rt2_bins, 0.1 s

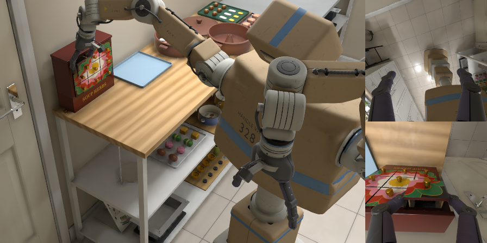R 165 -850 224, 8 -29 -95, 96 27 0, 62, tips 0 -40 146, 0 39 147. L 365 187 458, 0 0 -100, 0 -100 0, 126, tips 0 75 146, 0 -74 147. Base. Camera 927 516 1158, -55 -56 -62, -74 68 4

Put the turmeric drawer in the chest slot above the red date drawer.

0 128 128 128 128 128 128 157 128 122 129 128 138 130 128 128 128 128 128 128 0 128 128 128 128 128 128 128 128 128
